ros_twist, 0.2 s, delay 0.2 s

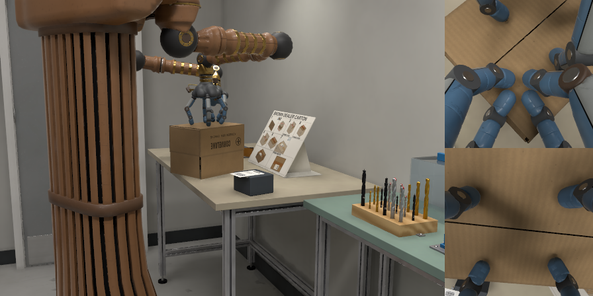R 543 54 242, 1 -1 -100, 74 -67 1, 115, tips 0 -70 179, 69 0 179, 3 66 179, -70 0 179. L 659 102 246, -48 -43 -77, -88 16 45, 17, tips 0 20 179, 20 0 179, 1 -18 178, -17 1 178. Base. Camera -1072 -1420 467, 75 64 -16, 65 -76 0

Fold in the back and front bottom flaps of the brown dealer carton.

right_twist: {linear: {x: 0.004, y: 0.001, z: -0.002}, angular: {x: 0.00, y: 0.00, z: 0.00}}
right_gripper: {position: 0.121}
right_thumb: {thumb_x: 0.000, thumb_y: 0.000, thumb_z: 0.000}
right_index: {index_x: 0.000, index_y: 0.000, index_z: 0.000}
right_middle: {middle_x: -0.002, middle_y: 0.009, middle_z: 0.000}
right_ring: {ring_x: 0.000, ring_y: 0.000, ring_z: 0.000}
left_twist: {linear: {x: 0.108, y: 0.027, z: 0.097}, angular: {x: 0.06, y: -0.26, z: -0.41}}
left_gripper: {position: 0.079}
left_thumb: {thumb_x: 0.000, thumb_y: 0.051, thumb_z: 0.000}
left_index: {index_x: 0.048, index_y: 0.000, index_z: -0.001}
left_middle: {middle_x: 0.002, middle_y: -0.076, middle_z: -0.018}
left_ring: {ring_x: -0.081, ring_y: 0.002, ring_z: -0.017}
cmd_vel: {linear: {x: 0.000, y: 0.000}, angular: {z: 0.00}}
